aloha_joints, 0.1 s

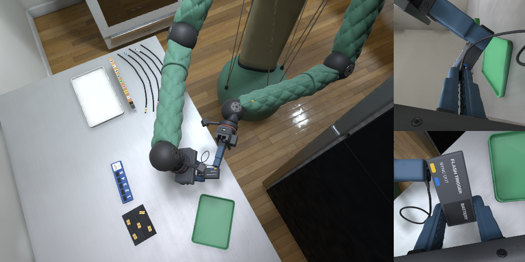R joints 46 18 -21 63 60 -99 99, 955 -218 86, -6 53 -85, 99 11 0, 35. L joints 34 3 -55 80 -50 -49 -24, 917 -173 111, 99 -10 -6, -4 19 -98, 5. Torso joints 883. Camera 1159 -193 1002, -36 -8 -93, -21 98 0
[0.592, 0.056, -0.965, 1.401, -0.877, -0.855, -0.412, 0.04, 0.798, 0.308, -0.370, 1.097, 1.048, -1.721, 1.736, 0.32, 0.883]

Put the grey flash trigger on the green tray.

[0.591, 0.056, -0.963, 1.402, -0.878, -0.857, -0.413, 0.00, 0.798, 0.309, -0.372, 1.098, 1.054, -1.729, 1.721, 0.23, 0.883]
